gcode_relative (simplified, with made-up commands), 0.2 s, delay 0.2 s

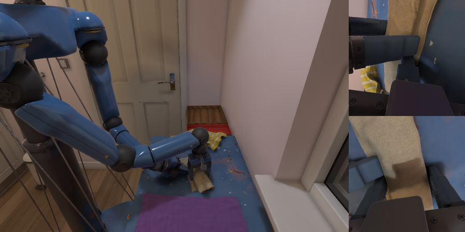R 545 12 836, 1 0 -100, 96 29 0, 74. L 492 32 836, 80 24 -55, -53 -16 -83, 0. Base. Camera 494 -612 1504, -7 87 -48, 100 6 -5

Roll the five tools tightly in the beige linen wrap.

T1 G91 G1 X2.5 Y1.2 Z0.1 A0.0 B0.5 C0.0 S54.0
